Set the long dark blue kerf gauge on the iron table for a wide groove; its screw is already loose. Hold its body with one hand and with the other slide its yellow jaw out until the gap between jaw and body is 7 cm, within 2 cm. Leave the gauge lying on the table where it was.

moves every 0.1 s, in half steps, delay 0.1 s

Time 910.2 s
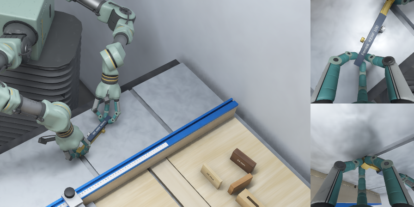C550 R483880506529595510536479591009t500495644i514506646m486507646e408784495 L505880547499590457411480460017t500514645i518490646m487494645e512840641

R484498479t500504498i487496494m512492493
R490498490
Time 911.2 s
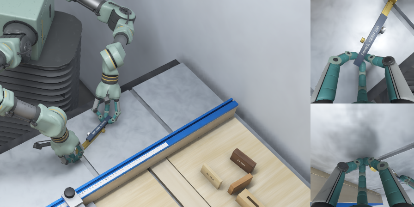C550 R480881501529595510536479591000t500494648i508504648m493504649e405784495 L505880547499590457411480460016t500514645i518490646m488493644e512840641

R497496505500504500500t500499498i500500497m501499497
R497496505498508500500t500489500i508504499m492504499 Lt501495498i483511490m509497497
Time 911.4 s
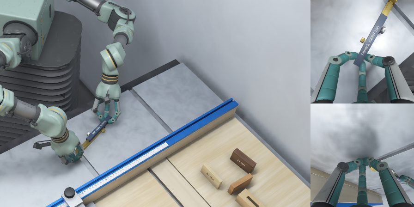C550 R480881501529595510536479591000t500494647i508505648m493505648e405784495 L505880547499590457411480460016t500514645i518490646m488493644e512840641

R495496507498510500500t500483499i513507499m487507499
R495496507498512502500t500484500m488507500
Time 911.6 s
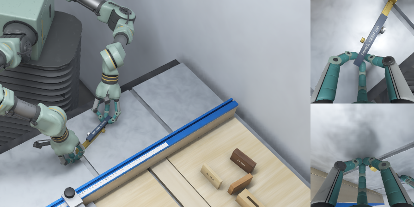C550 R480880501529595509539480590009t500488647i511506646m489506646e405784496 L505880547499590457411480460016t500514645i518490646m488493644e512840641

R496496509498512502500t500491500
R495496507498512502500m496502500
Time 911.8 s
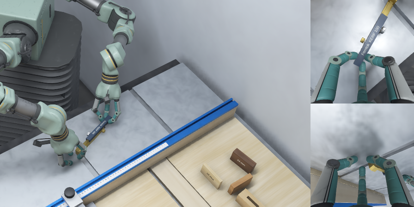C550 R480880502528596507543481588030t500476647i520511646m481511646e406782496 L505880547499590457411480460016t500514645i518490646m488493644e512840641

R495498507498512500500
R495498507498512500500
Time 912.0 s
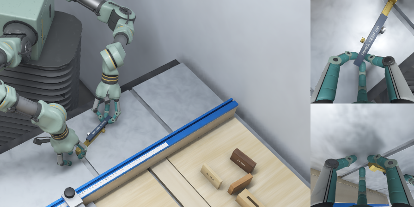C550 R480880502528596506546481587032t500476647i521512646m479512646e406782497 L505880547499590457411480460016t500514645i518490646m488493644e512840641

R500498512
R505496515
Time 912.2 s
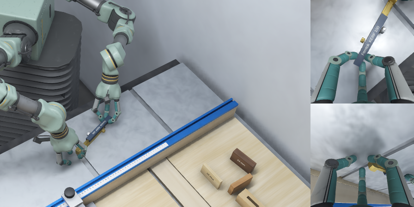C550 R479880502528596504549482585033t500476647i521512646m479512646e407781497 L505880547499590457411480460016t500514645i518490646m488493644e512840641

R511496522
R513496526
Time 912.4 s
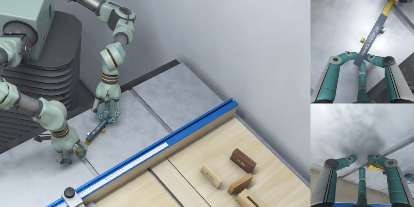C550 R480880504528596504549482585033t500476647i521512646m479512646e408780497 L505880547499590457411480460016t500514645i518490646m488493644e512840641

R514498528
R513498526t500505500i497499500m503498500
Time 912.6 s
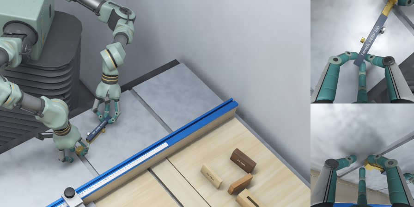C550 R482880506528596504549482585033t500476647i521512646m479512646e409780497 L505880547499590457411480460016t500514645i518490646m488493644e512840641

R510498520i496498500m504498500
R505498515t500505500m504498500
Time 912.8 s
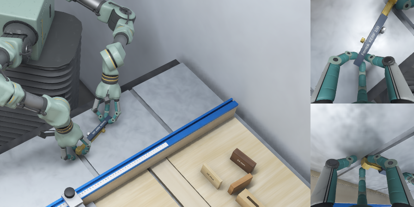C550 R483880508528596504549482585029t500478647i519511646m480511646e411780497 L505880547499590457411480460016t500514645i518490646m488493644e512840641

Rt500505500i496498500m504498500
Rt500505500i496498500m504498500
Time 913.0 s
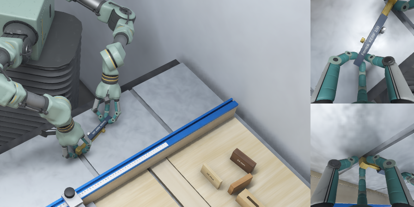C550 R483880509528596504549482585022t500482647i517510646m483510646e412780497 L505880547499590457411480460016t500514645i518490646m488493644e512840641

Rt500505500i496498500m504498500
Rt500505500i501500500m502499500 Lt501495498i482511490m508497498
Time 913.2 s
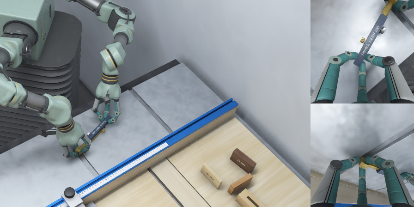C550 R483880509528596504549482585018t500485647i515509647m484509647e412780497 L505880547499590457411480460016t500514645i518490646m488493644e512840641

Rt500505500i501500500m500500499
Rt500502498i496498498m504498498
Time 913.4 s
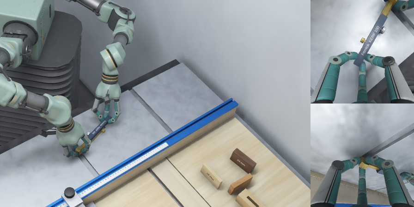C550 R483880509528596504549482585017t500487647i516509647m484509647e412780497 L505880547499590457411480460017t500514645i518490646m487493645e512840641

Rt500505497i490495496m510495496
Rt500507496i488493494m513493494
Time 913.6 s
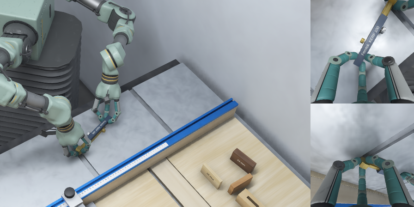C550 R483881509528596504549482585016t500488646i515509646m485508646e412780497 L505880547499590457411480460017t500514645i518490646m487493645e512840641

R498496502i489494495
hold
R498492502t500507496i488495494
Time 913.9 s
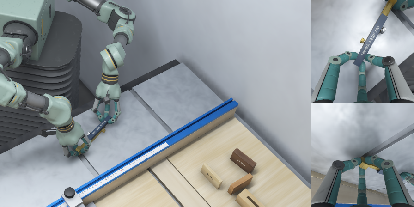C550 R483881509528596504549482585013t500489646i515507646m486507646e412780497 L505880547499590457411480460017t500514645i518490646m487493645e512840641

R498490500
R495490495m512494494
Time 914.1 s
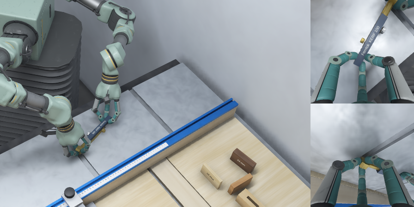C550 R483880509528596504549482585013t500489646i514507646m486507646e412780497 L505880547499590457411480460017t500514645i518490646m487493645e512840641

R489494486i487495494
R481496477m513494493
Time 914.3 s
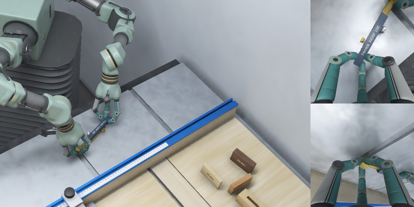C550 R483880508528596504549482585013t500489645i514508646m486507646e412780497 L505880547499590457411480460017t500514645i518490646m487493645e512840641

R479498474t500507496i487494493
R479500476t500508496i486494492m514493492
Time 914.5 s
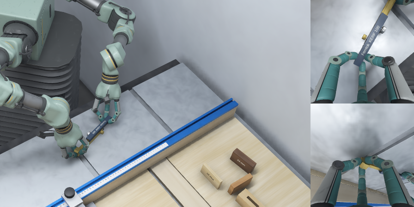C550 R481880505528596504549482585013t500489645i514508646m486507646e409780497 L505880547499590457411480460017t500514645i518490646m487493645e512840641

R484500481t500509496i484493492m515493492
R489500488
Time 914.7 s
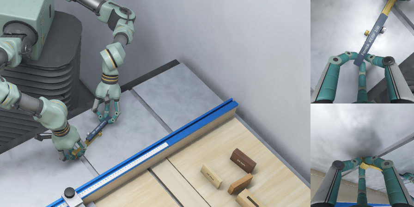C550 R480880504528596504549482585012t500489645i514508646m486507646e408780497 L505880547499590457411480460017t500514645i518490646m487493645e512840641

hold
hold
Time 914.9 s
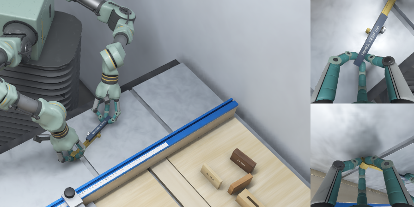C550 R479880503528596504549482585012t500490645i514508646m486507646e407780497 L505880547499590457411480460017t500514645i518490646m487493645e512840641

hold
Lt501496498i486508492m506500497
Lt500499499i495503498m502499499
Lt500501500i501500500m499499500
Lt500502500i502499500m498498500
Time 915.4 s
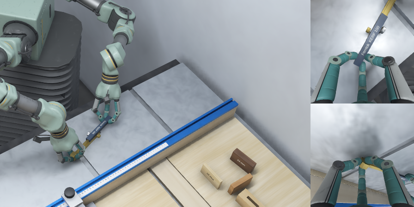C550 R479880502528596504549482585012t500490646i514508646m486507646e407780497 L505880547499590457411480460019t500515645i519489647m487493645e512840641

Lt500503500i502499500m497498500
Lt500504500i502499499m497498500
hold
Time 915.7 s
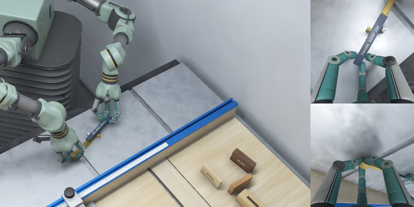C550 R479880502528596504549482585012t500490646i514508646m486507646e407780497 L505880547499590457411480460022t500517645i521489647m485492645e512840641

Rm516494492 Lt500503501i501499500m497498501
L498494502t500507501i502498501m494496501
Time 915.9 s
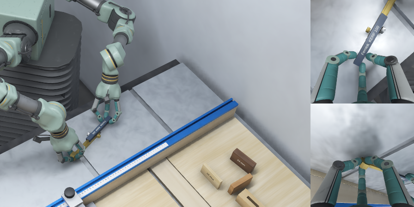C550 R479880502528596504549482585012t500490646i514508646m486507646e407780497 L505880547499590457411480460026t500519645i522488646m484491645e512840641

L498474502t500509501i504497501m492495501
L497452505i503498500
